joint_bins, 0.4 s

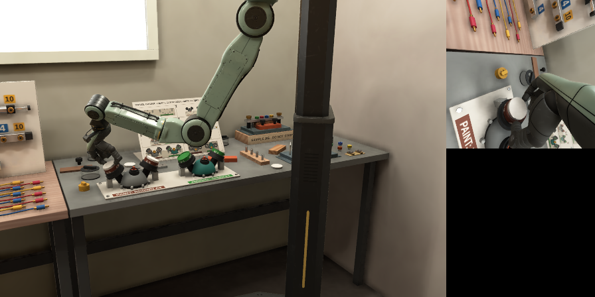R joints -11 22 88 -33 -100 17, 614 -13 90, -39 -31 -87, 87 -44 -24, 35, tips 20 19 134, 21 93 135, 8 53 89, -14 48 80. Torso joints 705. Base. Camera -92 1337 568, 19 -94 -27, -98 -20 0

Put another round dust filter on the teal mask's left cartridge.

126 133 128 127 123 126 77 128 128 128 128 128 128 128 128 128 128 128 128 128 128 128 128
